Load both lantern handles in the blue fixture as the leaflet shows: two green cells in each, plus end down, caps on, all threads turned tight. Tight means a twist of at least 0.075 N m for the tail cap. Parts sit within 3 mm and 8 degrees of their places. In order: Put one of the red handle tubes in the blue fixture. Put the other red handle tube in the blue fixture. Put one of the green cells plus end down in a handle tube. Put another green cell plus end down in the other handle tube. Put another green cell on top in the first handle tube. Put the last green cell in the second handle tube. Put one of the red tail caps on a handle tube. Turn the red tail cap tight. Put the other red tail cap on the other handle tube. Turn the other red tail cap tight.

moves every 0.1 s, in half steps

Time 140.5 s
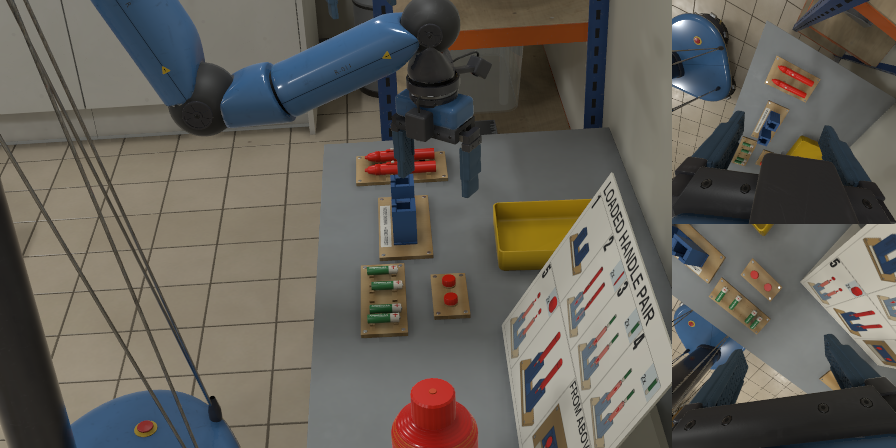C533 R521698581501600500579499439094e444663587 L497686710506600496596495527094e419651698

hold
B501501495
B505505484
R500500500 B510510469
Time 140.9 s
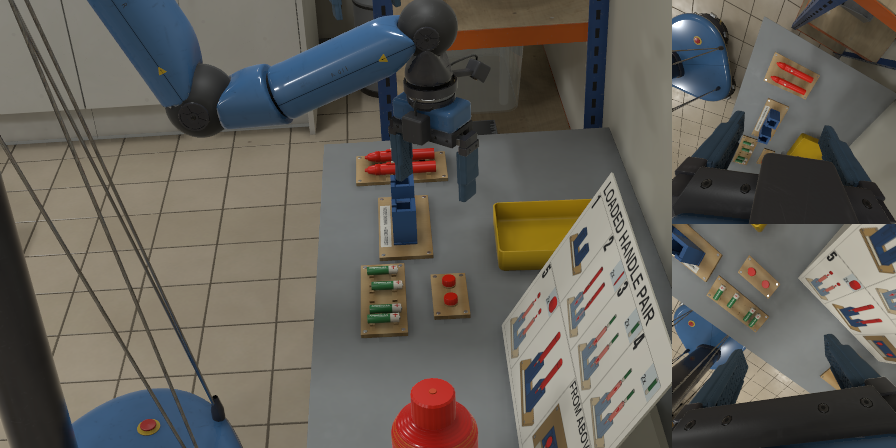C533 R519698577501600500577499436094e443663586 L500686707506600496597495524094e420652698

B514514455
B517516443
B519518436
B521519433
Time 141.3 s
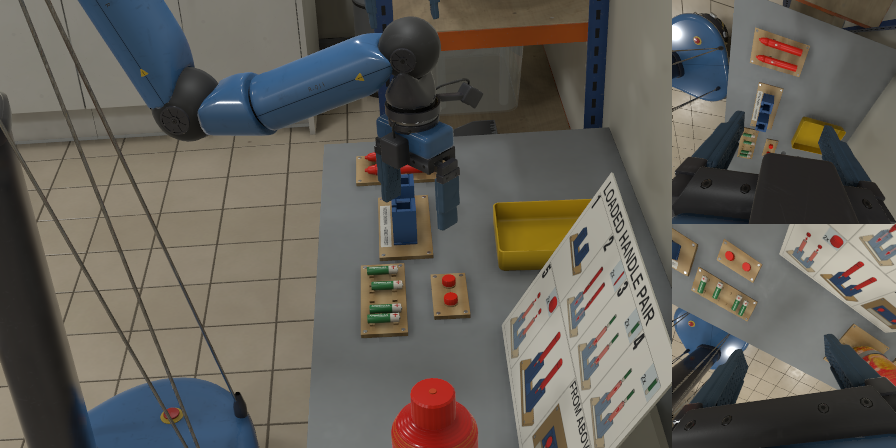C533 R512698562501600500564499424094e439663584 L517686693505600495600495506094e435651698

B521519433
B519518436
B516515445
B513512456
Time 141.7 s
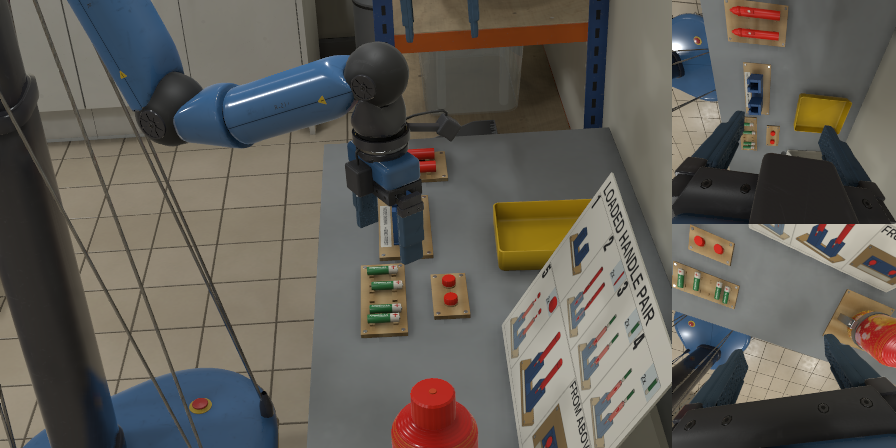C533 R503698548501600500551500414094e434663581 L529686676504600494599495490094e452651694

B508508471
B504504486
hold
hold
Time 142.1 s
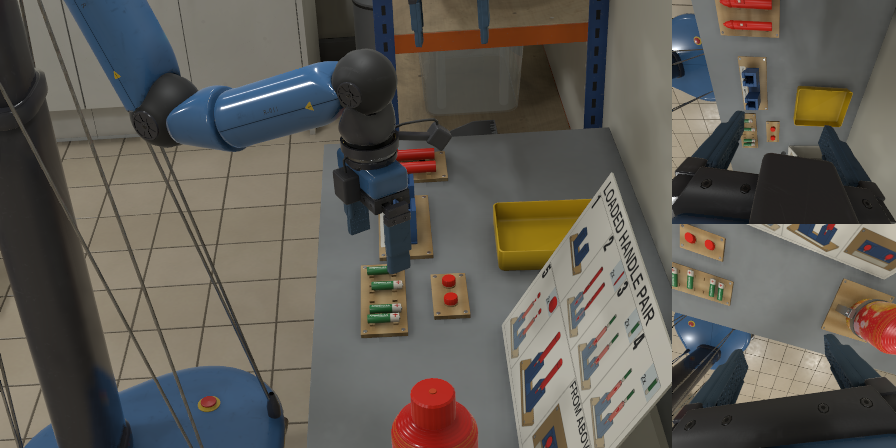C533 R499698543501600500546500411094e432663581 L533686670504600494599495484094e456651692

hold
hold
hold
hold
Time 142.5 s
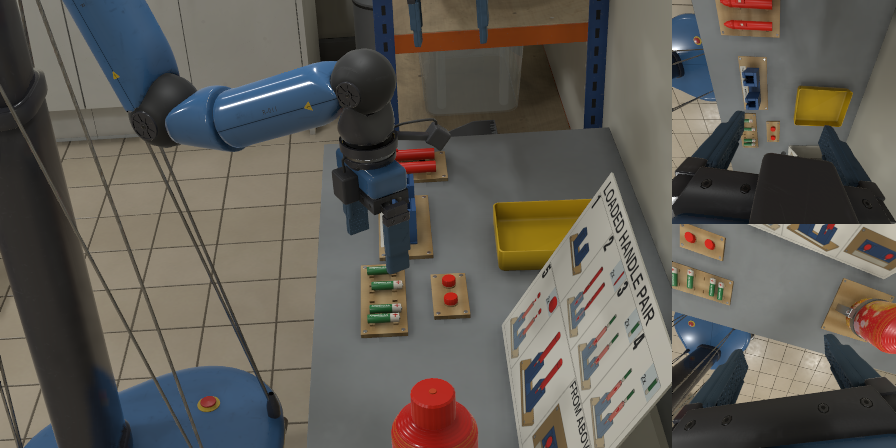C533 R499698543501600500546500411094e432663581 L533686670504600494599495484094e456651692

R500508500e500508500 L500508500e500508500
R498522500e500522500 L498522500e500522500
R498536500e500536500 L498536500e500536500
R500546500e498542500 L500546500e498542500
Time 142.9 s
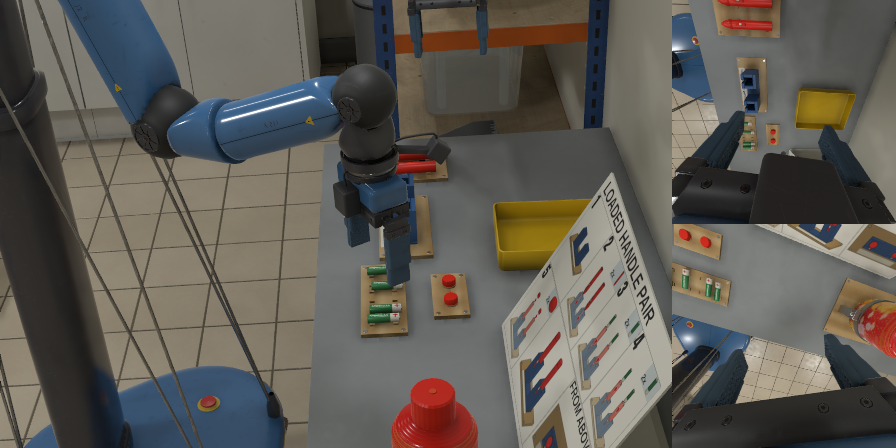C533 R499703543501600500546499411094e432667581 L532691670504600494599495484094e456656693

R500550500e498542500 L502550500e498542500
R500544500e498540500 L500544500e498540500
R500532500e502538500 L500532500e502538500
R500514500e503530497 L500514500e504528499
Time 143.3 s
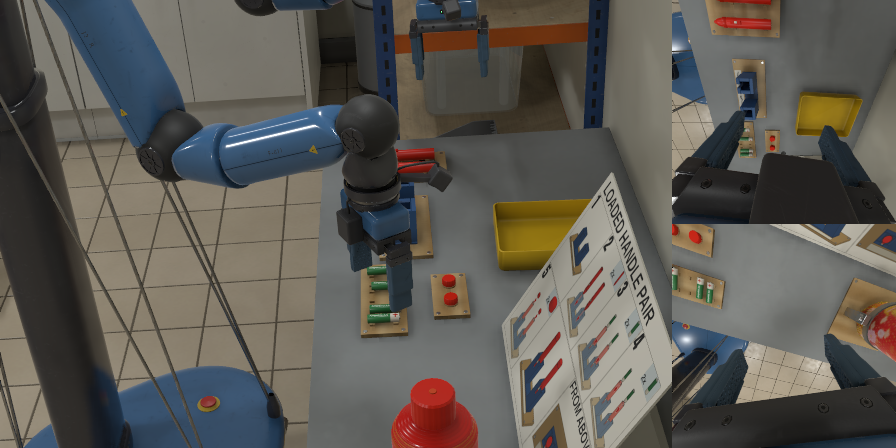C533 R499713543501600500546500411094e432676581 L533701670504600494599495484094e456665693

hold
L498498500
hold
hold
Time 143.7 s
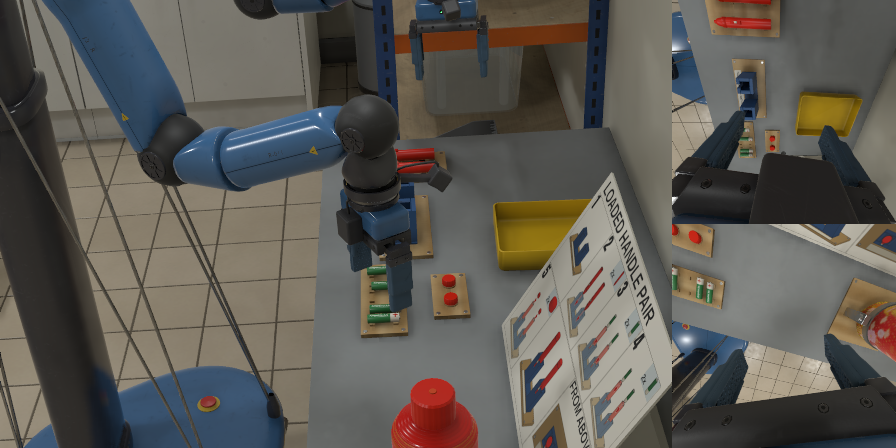C533 R499713543501600500546499411094e432678581 L532701670504600494599495484094e456667693

L495508507500508500460
L491520516500518502460
L486538532499532504460
L479554545497546505500
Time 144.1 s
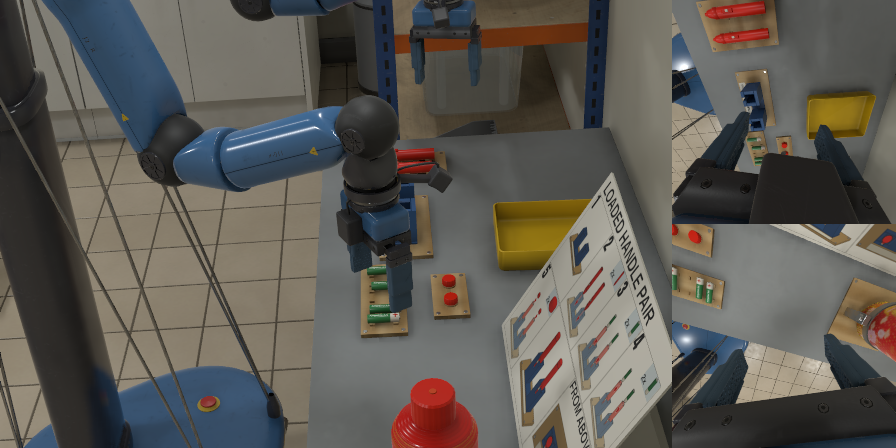C533 R499713543501600500546500411094e432678581 L531706674502600493596497471082e454668695

L474566551497556505460
L473574555499562504468
L475578554499564506500
L476580550499566506500
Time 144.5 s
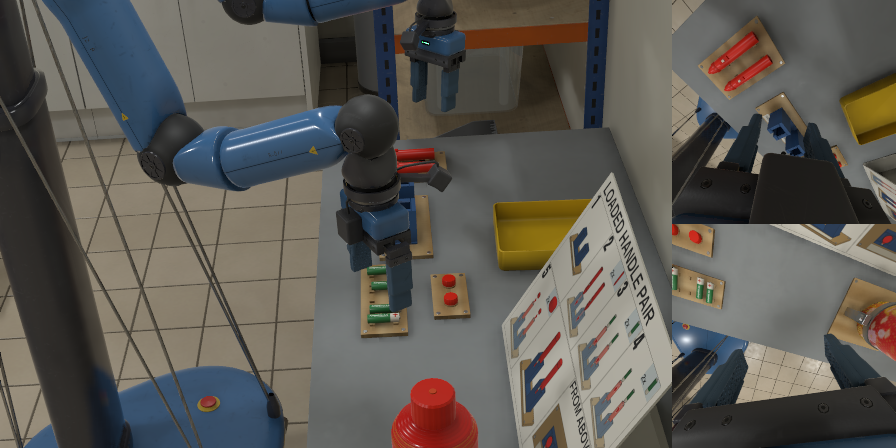C533 R499713543501600500546499411094e432678581 L525724687493599493568500427051e450672700

L478582548497566507500
L478584548497564507500
L481580543499562504500
L481576537499558504500
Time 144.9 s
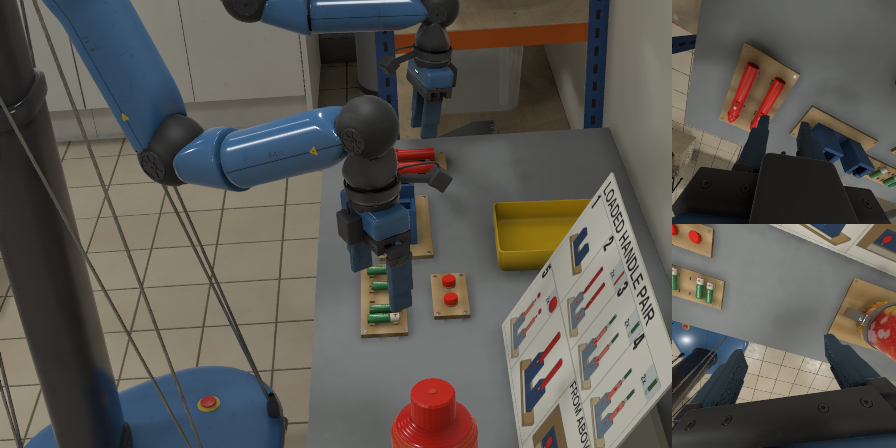C533 R499713543501600500546499411094e432678581 L520742697485599496526500403036e450672703

L485566528499548504500
L490552521498538502500
L495534513500526500500
L497520507500516500500
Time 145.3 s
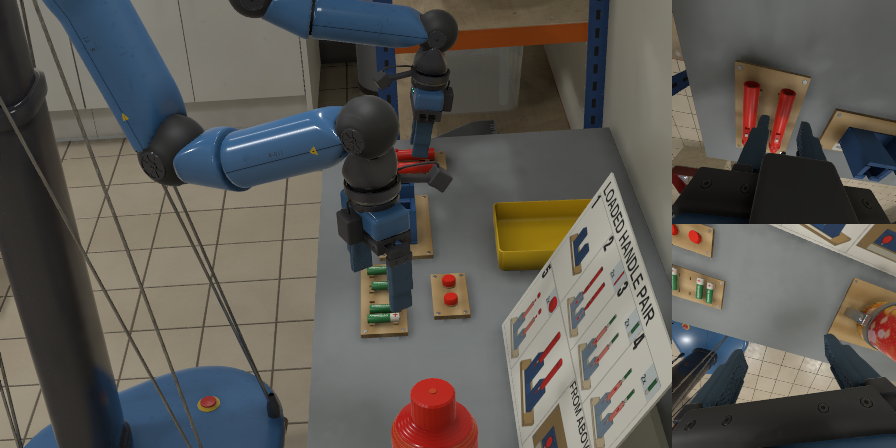C533 R499713543501600500546499411094e432678581 L518753701483598500501500400036e452670704

L498508502500508500500
L500502500
hold
hold
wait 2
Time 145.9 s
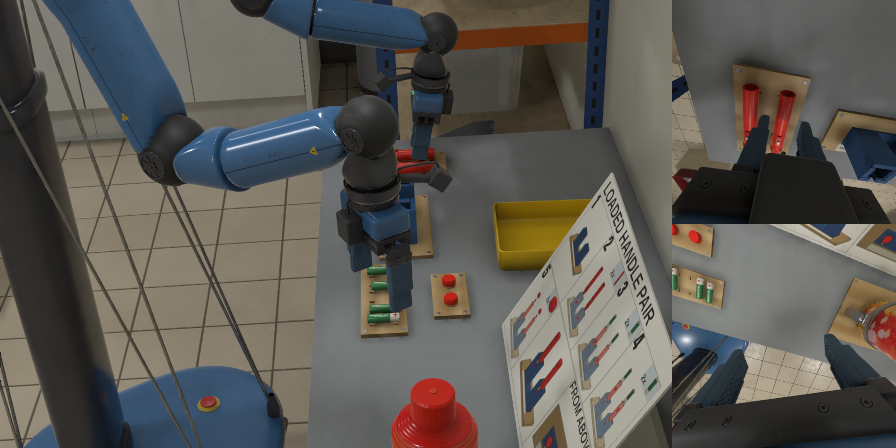C533 R499713543501600500546500411094e432678581 L518754701483598500498500400036e453670704

L496510501
L494522501
L494532499
L494536499
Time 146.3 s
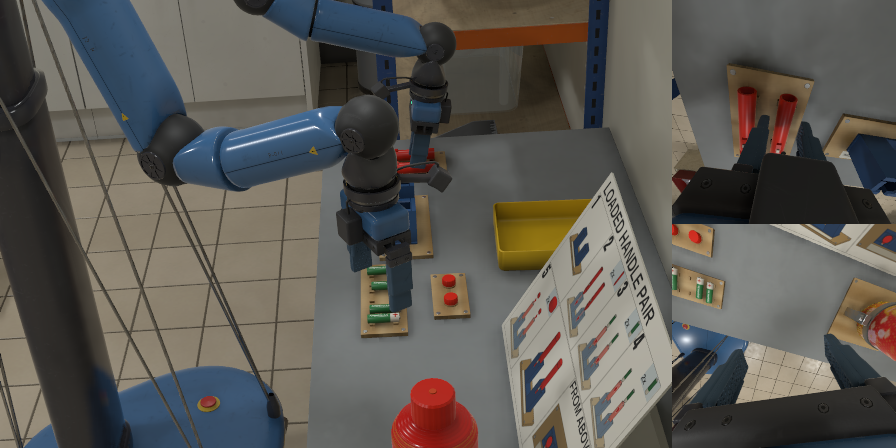C533 R499713543501600500546499411094e432678581 L517759701483598500498500400036e454669704

L494530499
L496520501
L498510500
hold
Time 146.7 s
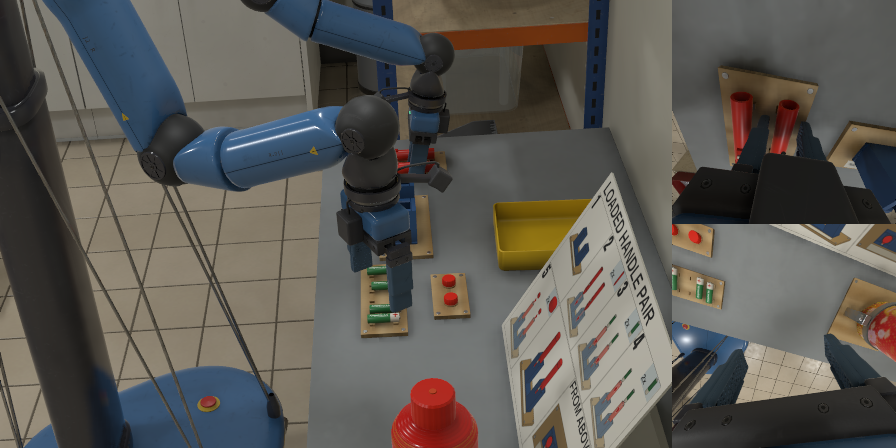C533 R499713543501600500546499411094e432678581 L516763701483598500498500400036e456668704

hold
hold
L500498500500500500464
hold
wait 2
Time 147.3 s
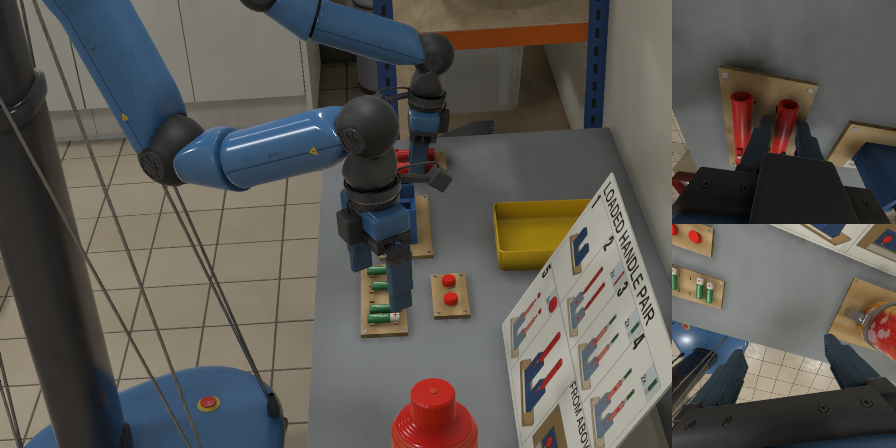C533 R499713543501600500546500411094e432678581 L517763701483598500498500400025e456668704

hold
hold
hold
hold
L500492500500500498500
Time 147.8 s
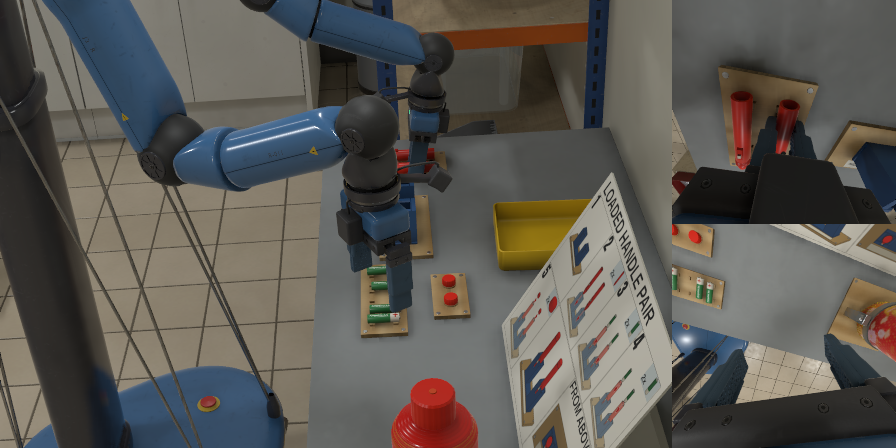C533 R499713543501600500546500411094e432678581 L516763701483598500498500400020e456668704

L502476500501500494500
L503462495501500485500
L501454487501500475500
L501450484500500469500
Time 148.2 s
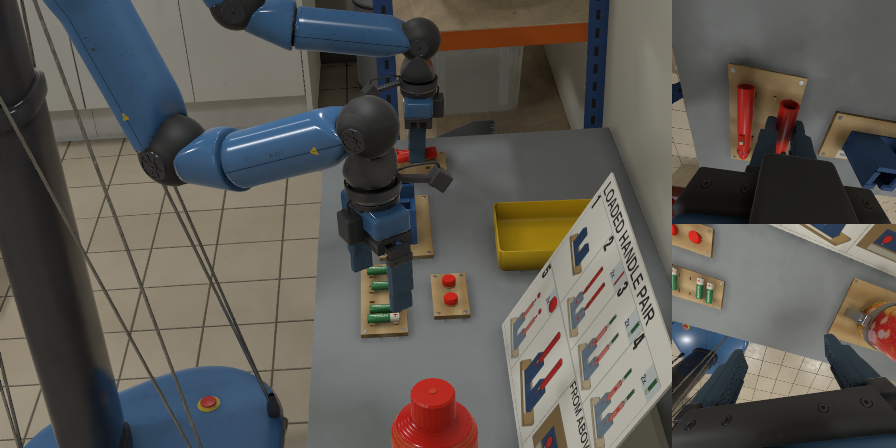C533 R499713543501600500546500411094e432678581 L517754699497600500498500400020e444675704

L502446481499500465500
L503440465501500457500
R500500500 L501430447501500447500
L500424433499500437500
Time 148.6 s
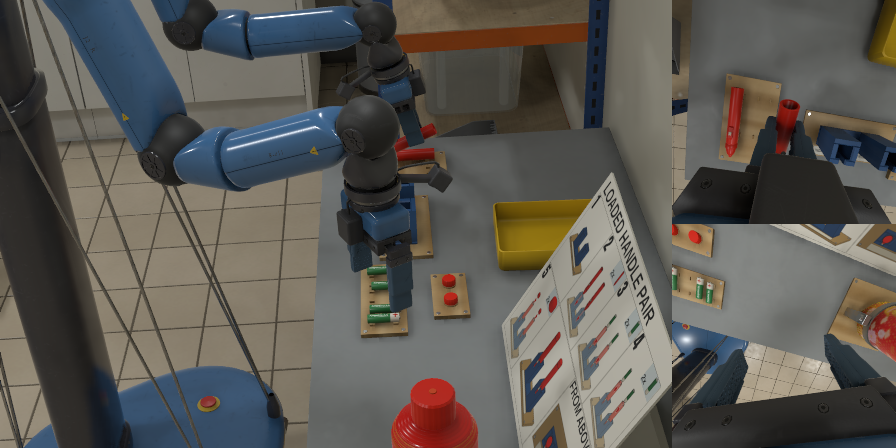C533 R499713543501600500546500411094e432678581 L518742692526597500499501400020e423683703

L495422421499500431500
L493426409501500428500
L491432402499500429500
L490444404497502431500
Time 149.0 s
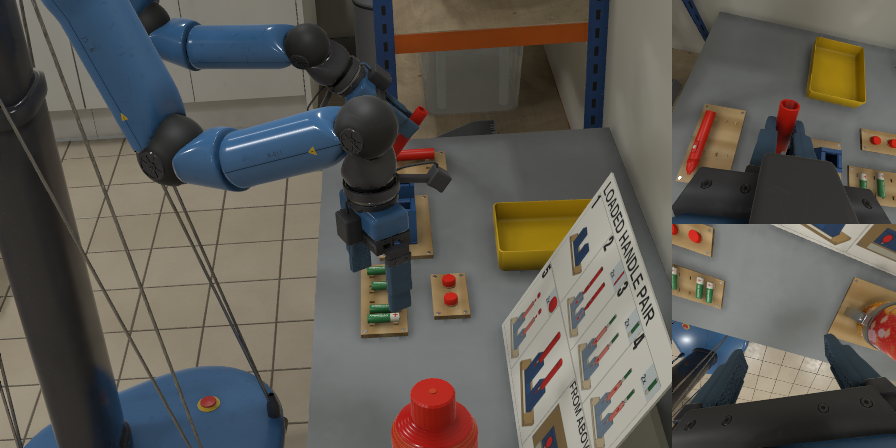C533 R499713543501600500546500411094e432678581 L516726673571571501500501400020e402685706

L487460413499502439500
L486472417499502447500
L488486423500502451500
L487498429501502455500
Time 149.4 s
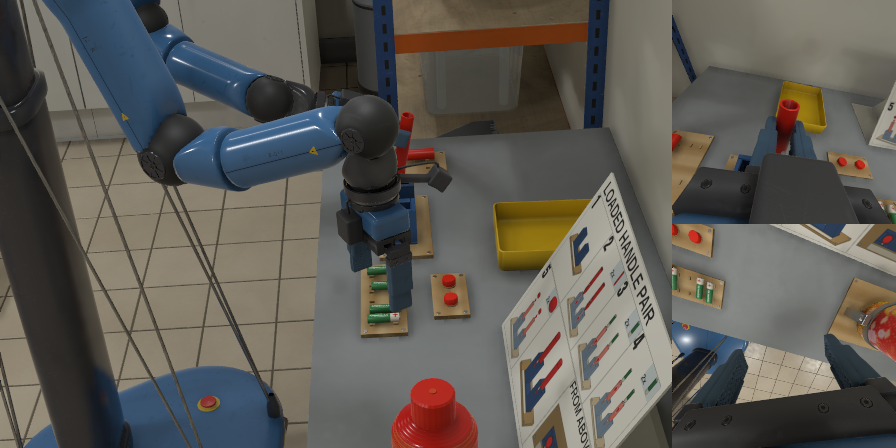C533 R499713543501600500546499411094e432678581 L512720654595531500500501400020e400685709

L488504445499502465500
L493506467499502478500
L497504486499502488500
hold
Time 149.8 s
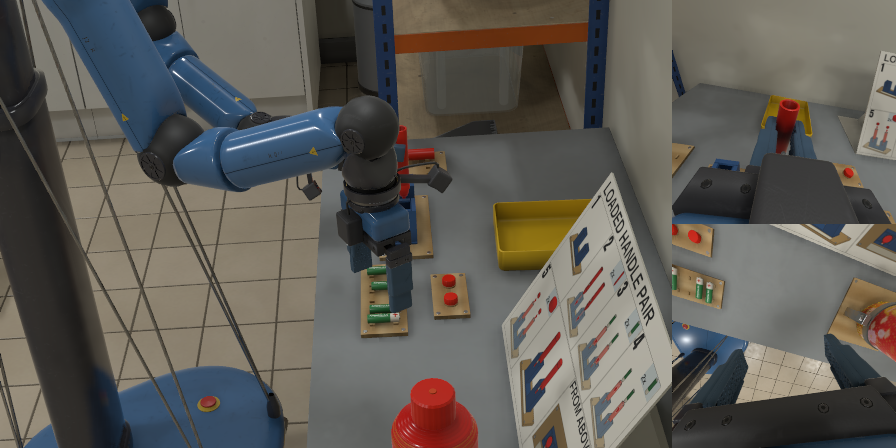C533 R499713543501600500546500411094e432678581 L511721647599517499499501400020e403685705

hold
hold
hold
L500512498
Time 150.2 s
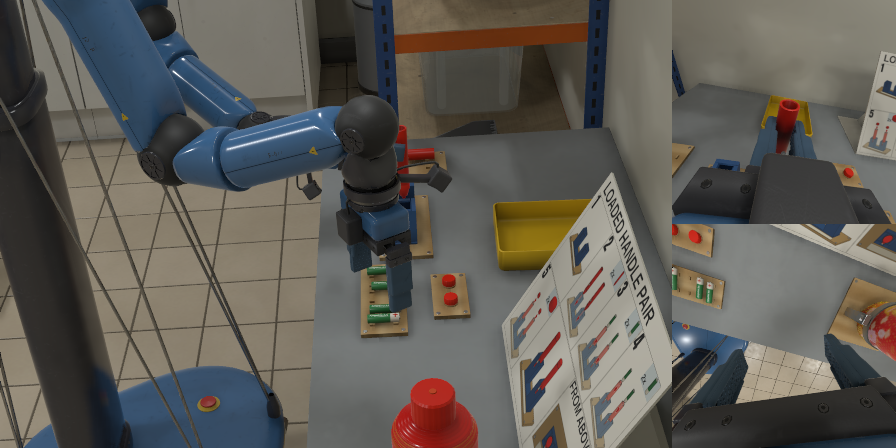C533 R499713543501600500546499411094e432678581 L511721647599517499499500400020e403685705

L498526500
L498538500
L500546500
L500550500
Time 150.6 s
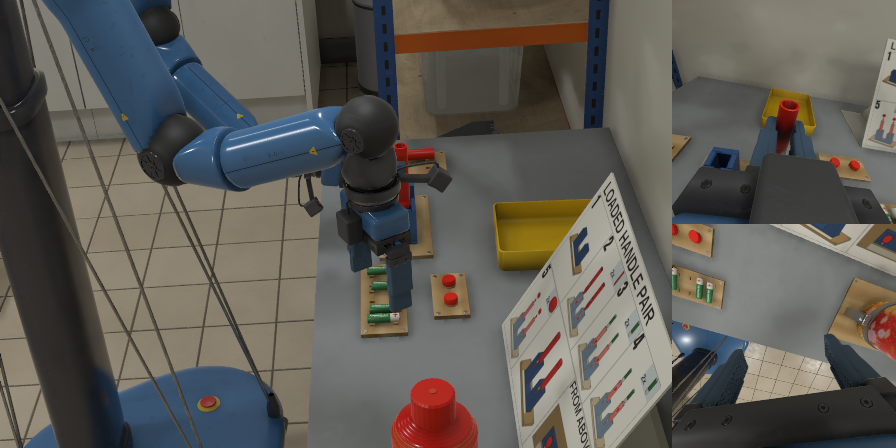C533 R499713543501600500546499411094e432678581 L511730647599517499499500400020e405685703

L498550500
L500540500
L500530500
L500522500
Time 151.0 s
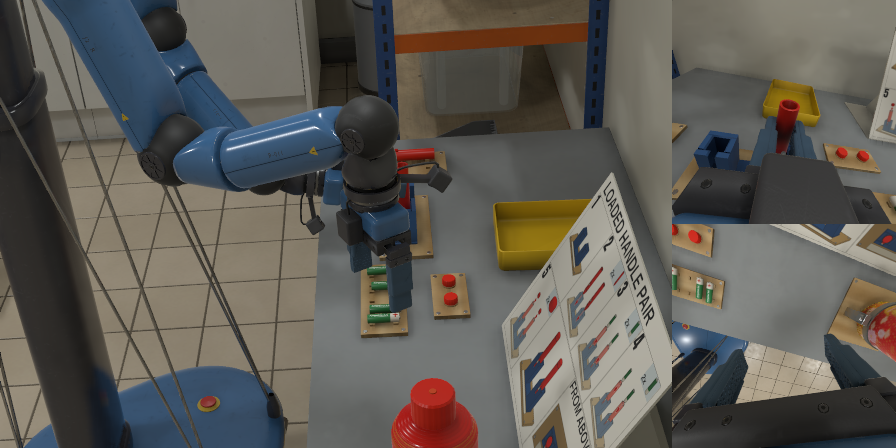C533 R499713543501600500546499411094e432678581 L511739647599517499499500400020e409685699

L498516500
L500508500
hold
hold
L500502500498500500516
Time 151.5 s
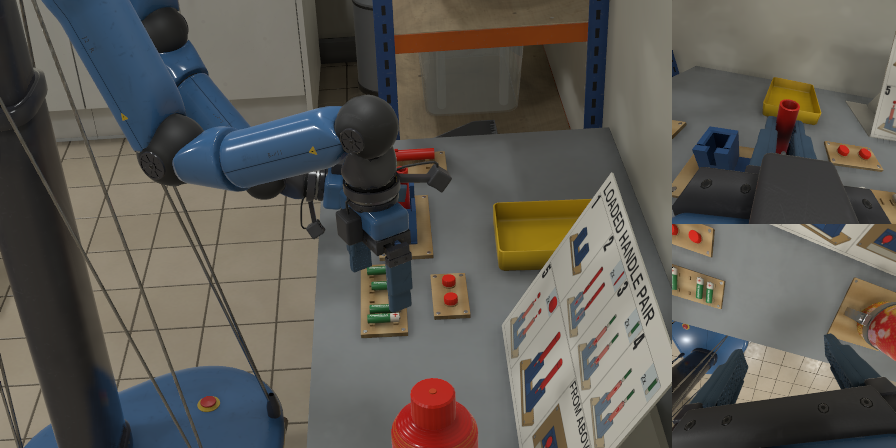C533 R499713543501600500546499411094e432678581 L511740647599516499499500400020e410685698

hold
hold
hold
L498498500
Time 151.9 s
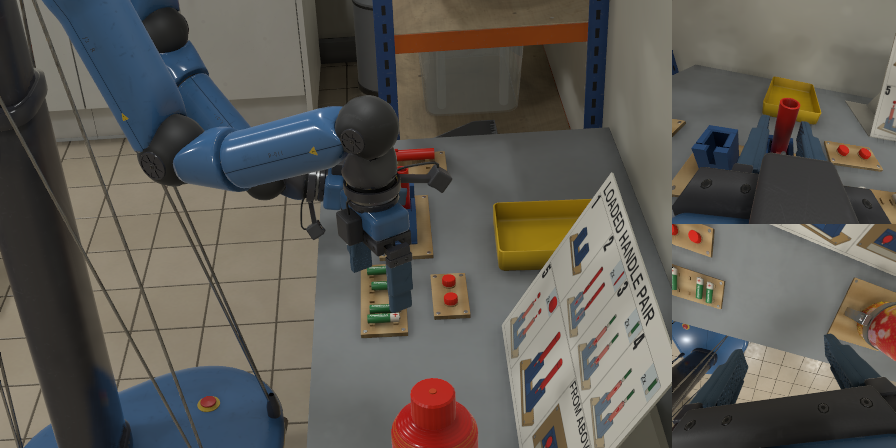C533 R499713543501600500546500411094e432678581 L511740647599517499499500400036e410685698

L486490501
L472482504501500504500
L457474519501500514500
L451472537500500529500
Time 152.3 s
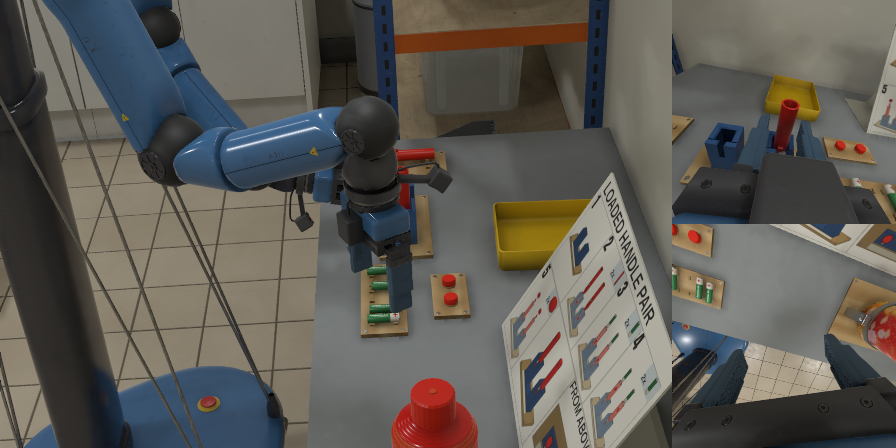C533 R499713543501600500546500411094e432678581 L505737649598522499499500400036e404685704

L471490555500500539500
L499510570501500545500
L514518575500500547500
L520522573500498549500
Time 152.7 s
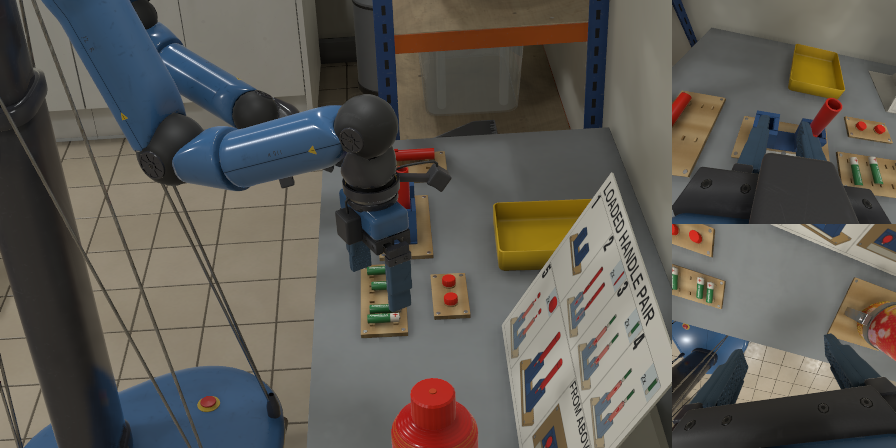C533 R499713543501600500546499411094e432678581 L503737664585552499499500400036e394685713

L520524573500500549500
L523528577501500553500
L525532587501500561500
L528534590500500566500
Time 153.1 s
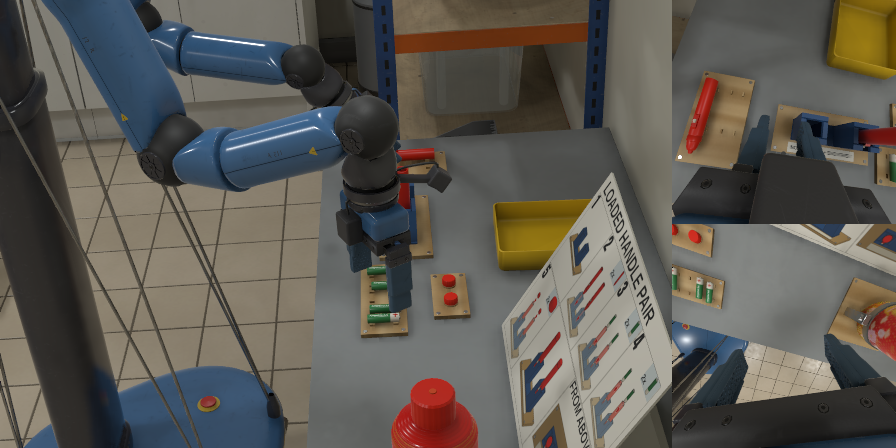C533 R499713543501600500546499411094e432678581 L508744681557582500499500400036e400685707

L528534592500502566500
L528532592502502565500
L528528590502500565500
L523524579502498559500
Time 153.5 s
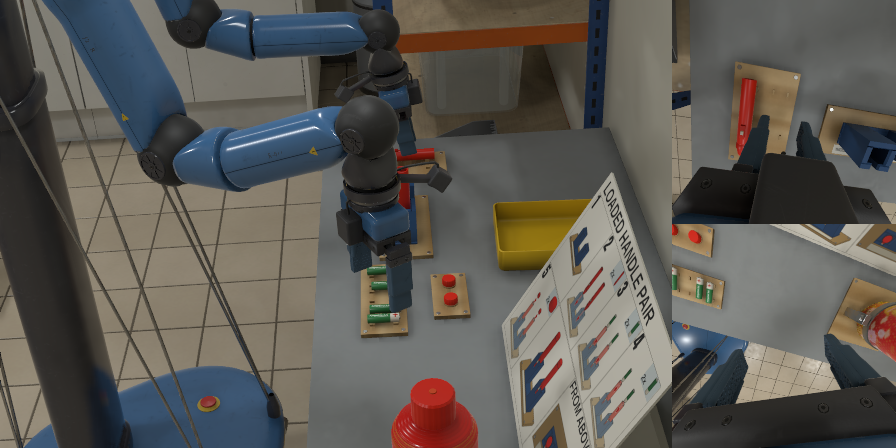C533 R499713543501600500546499411094e432678581 L515751701512599499498499400036e428682705

L520516565502500549500
L512510547501500535500
L507504531501500522500
L501502516503500512500
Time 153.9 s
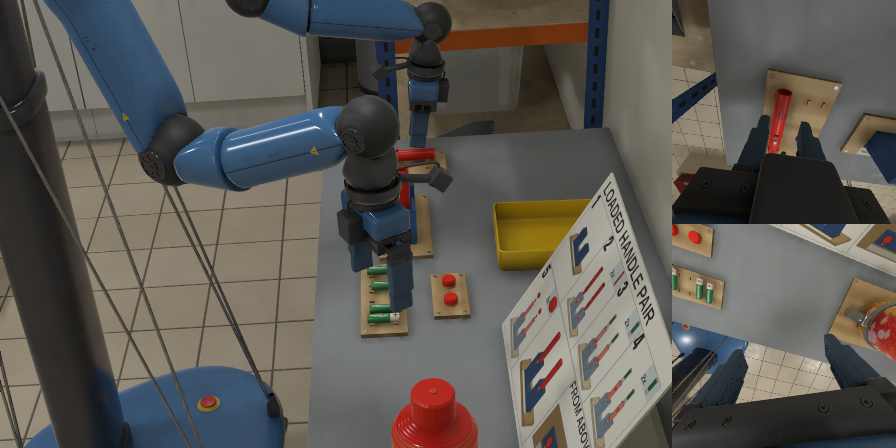C533 R499713543501600500546499411094e432678581 L518754713484599499498499400036e451671709

hold
hold
hold
L500502500
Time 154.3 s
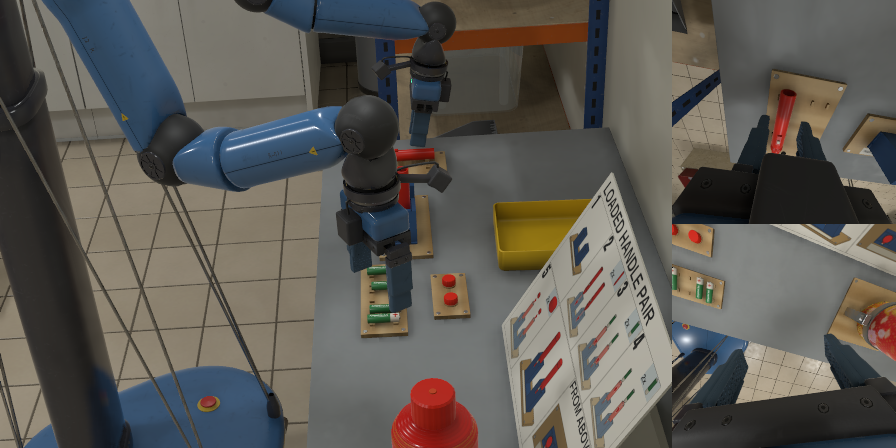C533 R499713543501600500546500411094e432678581 L518754713482598500499500400036e453670709

L498510500
L496520501
L494532499
L494536499
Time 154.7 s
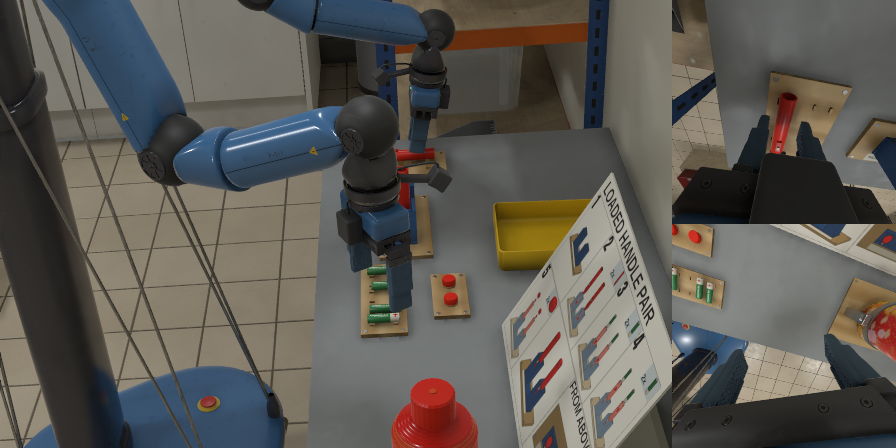C533 R499713543501600500546499411094e432678581 L518758713482598501499500400036e454669709

L494530499
L496520501
hold
L500502500
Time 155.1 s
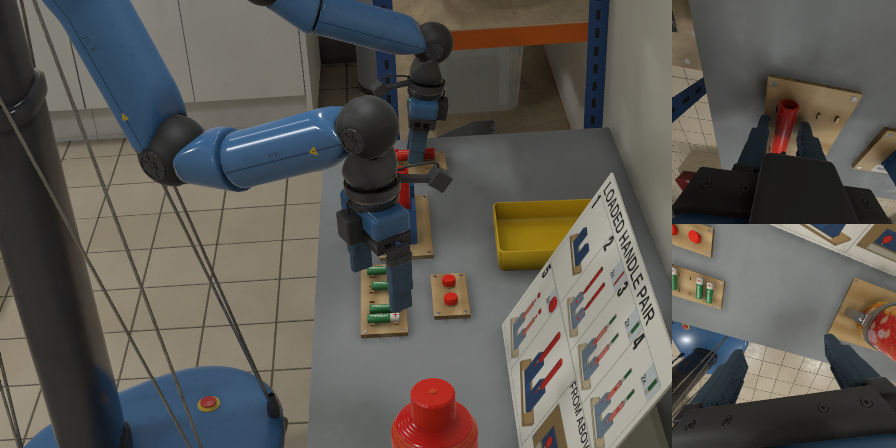C533 R499713543501600500546499411094e432678581 L517763713482598501499500400036e456667709

hold
hold
R500500500500500500460 L498500500500500500464
R500500500500500500460 L498500500
R500500500500500500460
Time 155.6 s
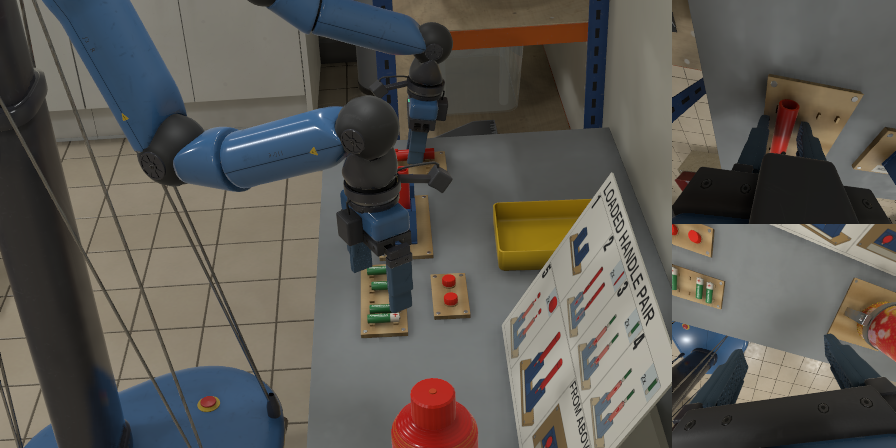C533 R499713543501600500546500411094e432678581 L517763713482598501499500400029e456668709

hold
hold
R500498500500500500460
R498498500500500500460
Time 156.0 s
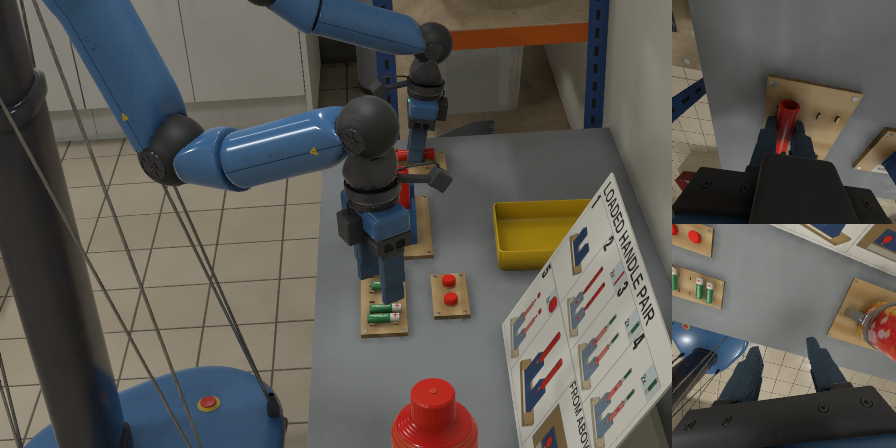C533 R499713543501600500546500411047e432678581 L517763713482598501499500400020e456668709

hold
R500500500
hold
R500500502500498500500 L500496500
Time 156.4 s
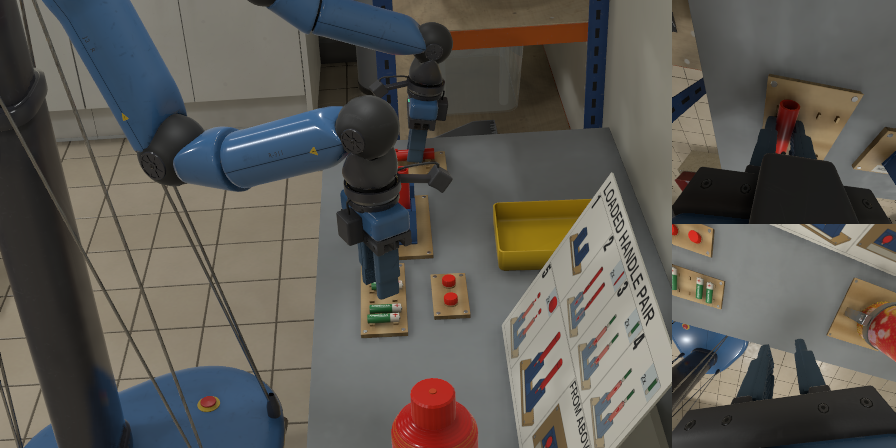C533 R499713543501600500546500411028e432678581 L517763713483598501499500400020e456668709

R498506511496488499500 L502484500499500496500
R496512521491478498500 L502470498498500492500
R494514528489470498500 L500462492500500482500
R495516532489466496500 L501458484500500471500
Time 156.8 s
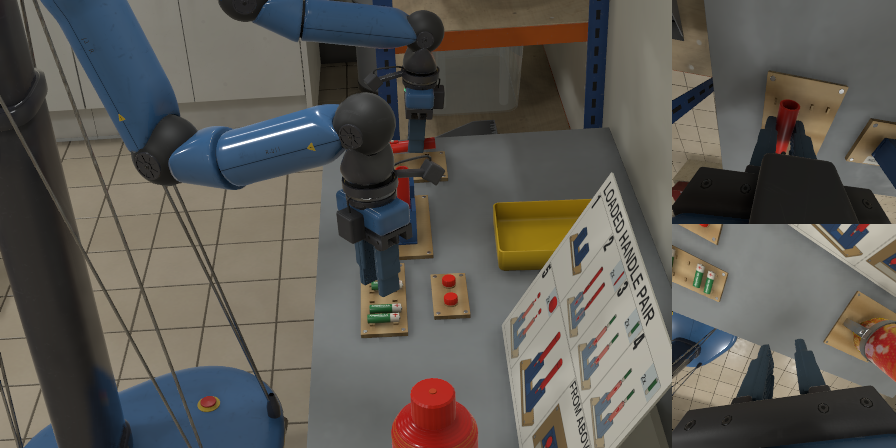C533 R499716548503600494562494422028e429680584 L517756712493600500499500400020e447674708

R495518534489464496500 L500456480499500467500
R495520536487460497500 L502454473500500461500
R498526546483450496500 L502446461500500451500
R497530552479444496500 L499436449500500441500
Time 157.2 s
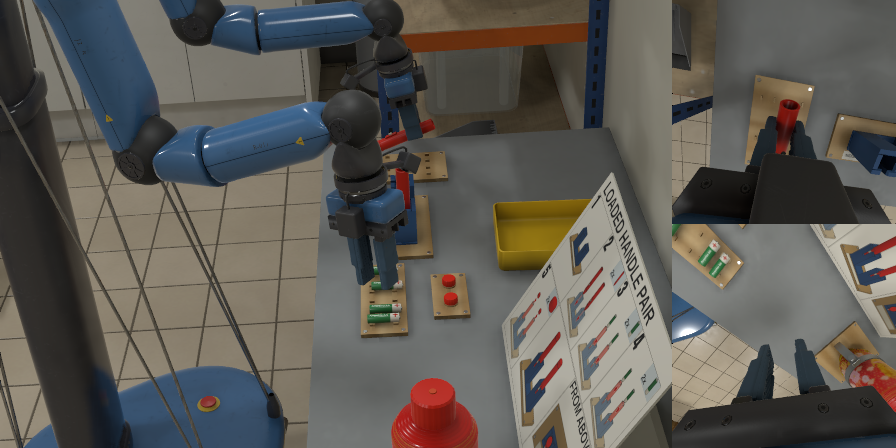C533 R498721557509598484584484449028e421683591 L517745705526597500499500400020e426682706

R494532559478438494500 L497428437500500434500
R495534564478432494500 L495426429499500431500
R495536564476432495500 L492428424499500427500
R497536562478434494500 L492432424499500429500
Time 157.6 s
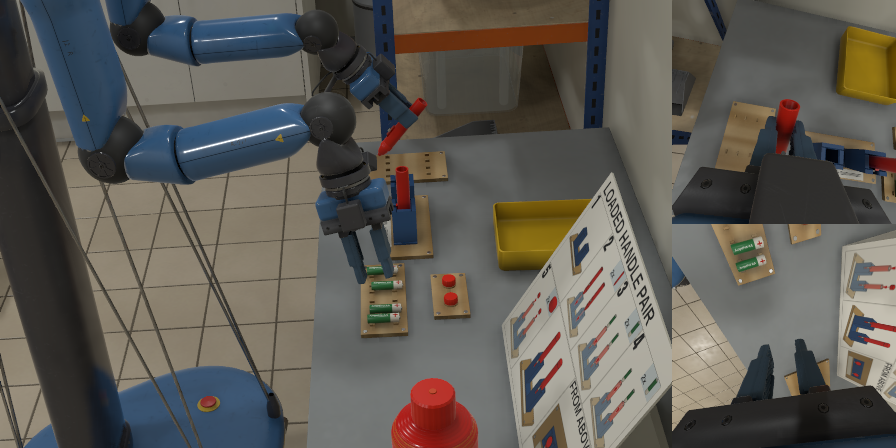C533 R497728569521595476597476493028e407685597 L516731692565576500500501400020e399685707

R497532554482442494500 L491448430499500439500
R499526545485454495500 L491464440500500451500
R501522541487460497500 L490472445499502457500
R499524543487456497500 L491478447500502461500
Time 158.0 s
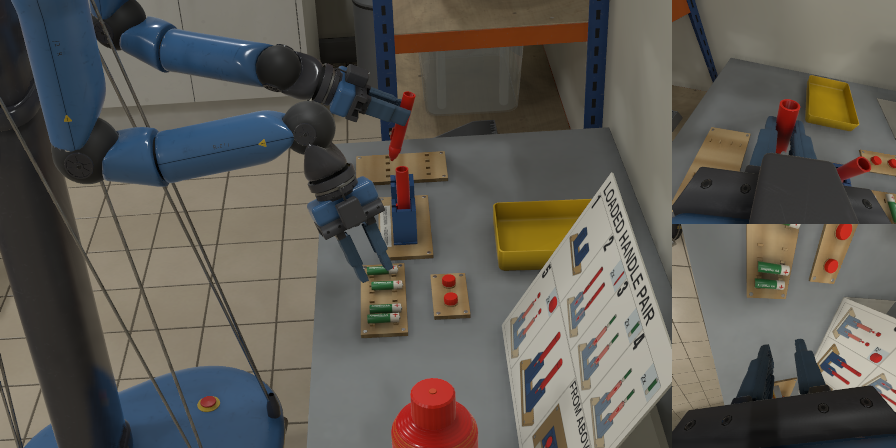C533 R497734580534590474591475534028e397685599 L514722678590544501500500400020e390684712

R498528547485452495500 L490488451500502463500
R497532552483448496500 L490492455499502465500
R496536558481440496500 L490498465498502474500
R495540564478434494500 L495502478498500482500
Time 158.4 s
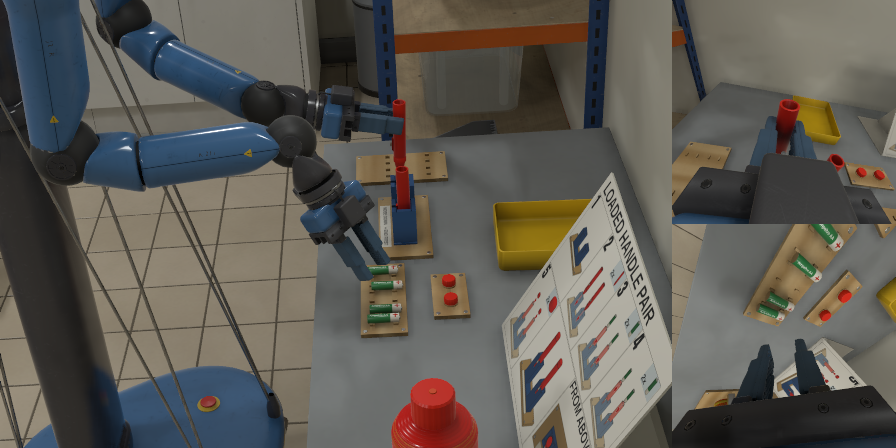C533 R497741592546586479569480570028e390685597 L511720669598521499499500400020e392684714

R496542566476432495500 L498502490500500490500
R496542566478432494500
R497542560480436494500 L500500500
R495538552483446496500
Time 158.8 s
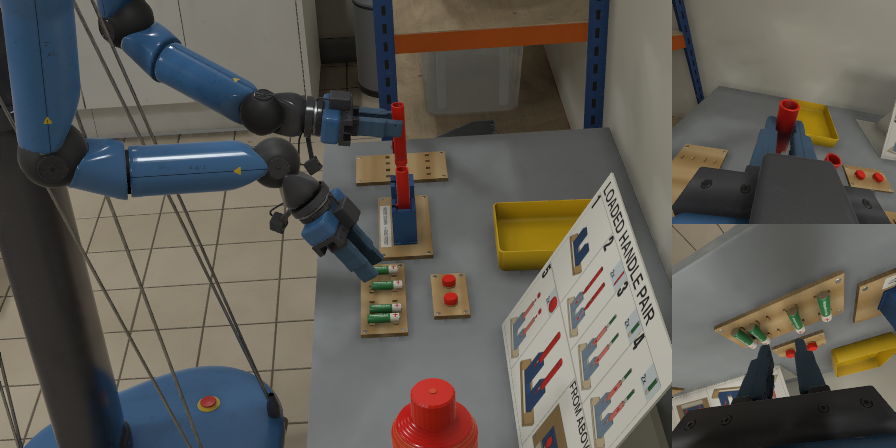C533 R496752607558581492519495598028e386684595 L511721667599517499499500400020e393685713

R498526537489462496500
R498516521493476497500
hold
R498502502500496500500
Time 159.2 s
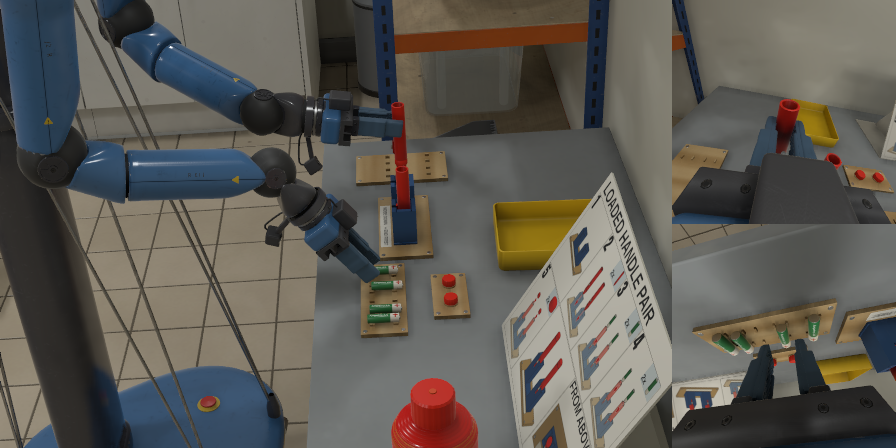C533 R496755612560580498504500600028e386684595 L511721667599517499499500400020e393685713

hold
hold
R508508500 L500512500
R514516499 L500526502
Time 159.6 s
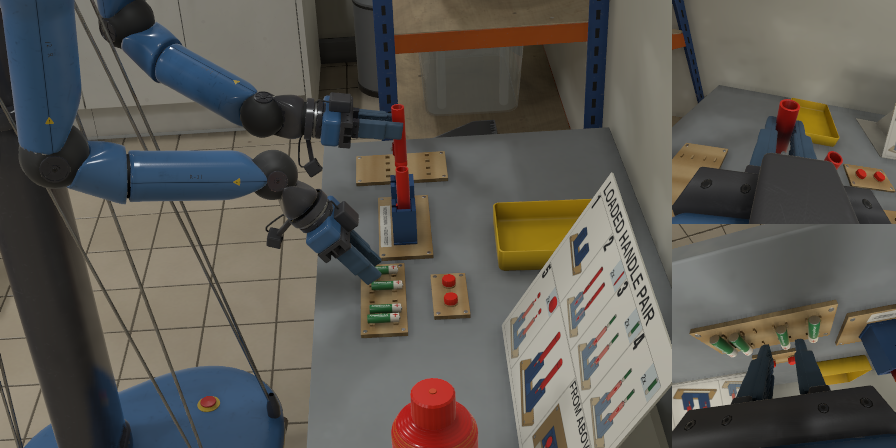C533 R496756612560580498503500600028e387684595 L511722667599517499499500400020e393685713

R520524500 L500538502
R522528499500502502500 L500548500
R520522500 L500554500
R512516499 L500550500
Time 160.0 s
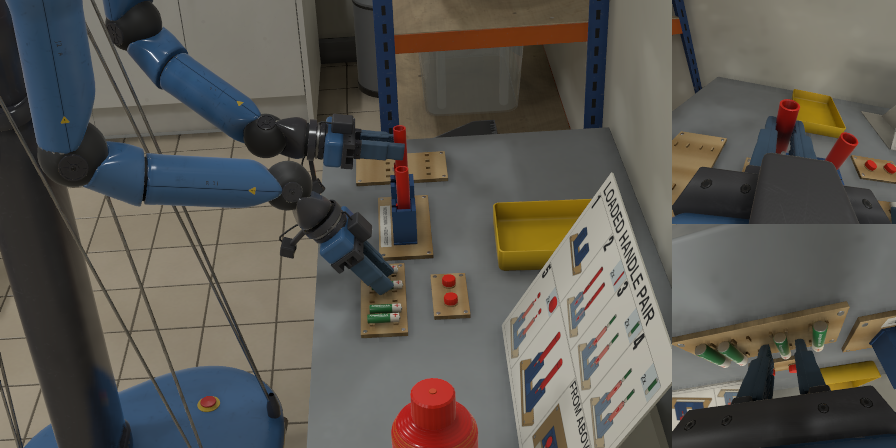C533 R501761612560580498504500600028e393685597 L511732667599517499499500400020e396685711

L500540500
L500530500
L498522500
L500516500
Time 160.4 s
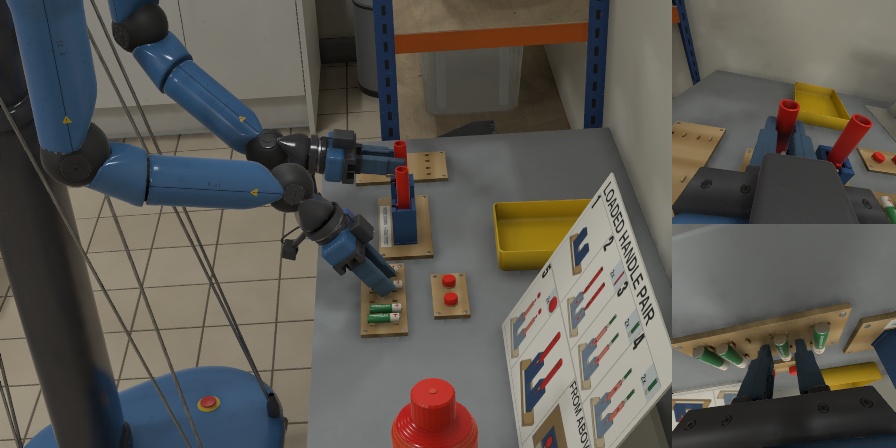C533 R501762611560580498504500600028e394685597 L511740667599517499499500400020e400685708

R500500500
L500502500
hold
hold
R500500500500500500472 L500502500500500500516
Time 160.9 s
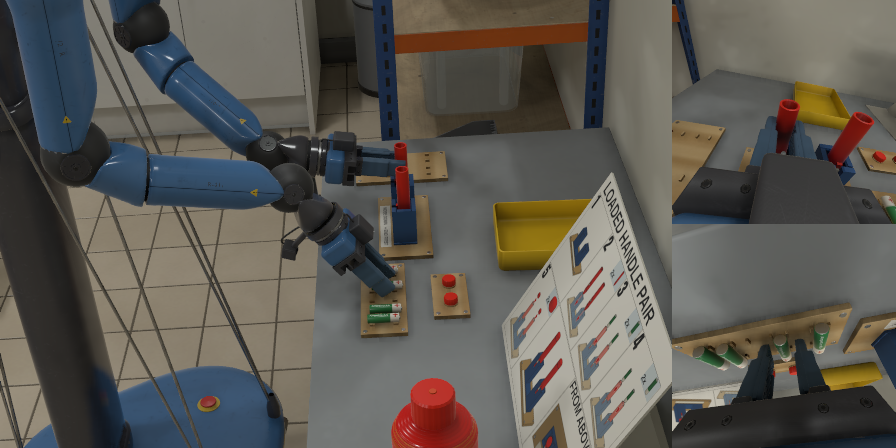C533 R501762611560580498504500600028e394685597 L511740667599516499499500400020e400685708

hold
hold
hold
hold
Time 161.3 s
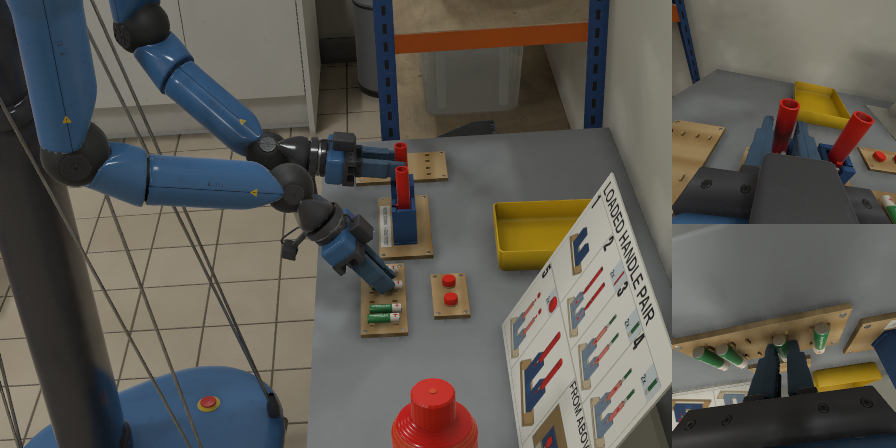C533 R501762611560580498504500600013e394685597 L511740667599516499499500400034e400685708

hold
R500492500 L492494502
R498478500505504503500 L480484500
R495464505515514511500 L459476501498504509500
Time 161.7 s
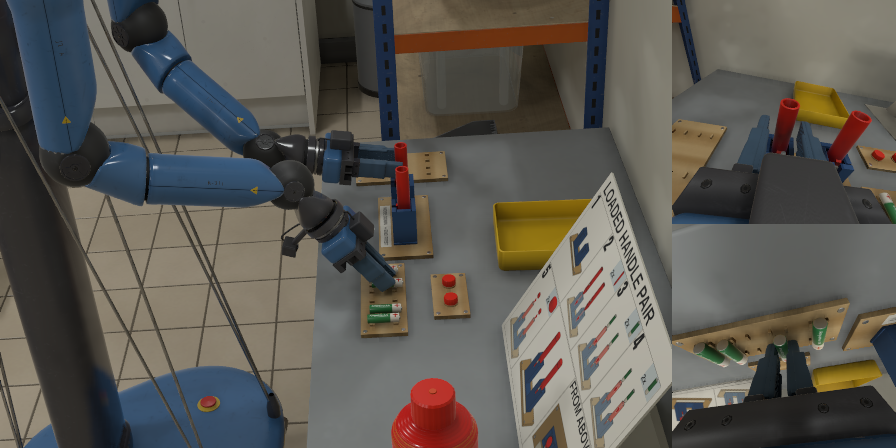C533 R501760611559581498505498600013e393685597 L509739667599517499499500400036e398685709

R493454514527528523500 L438468497499508523500
R490454521535534527500 L430466497498512531500
R491462522532530526500 L438472495497516533500
R494468522527526521500 L445480493497516535500
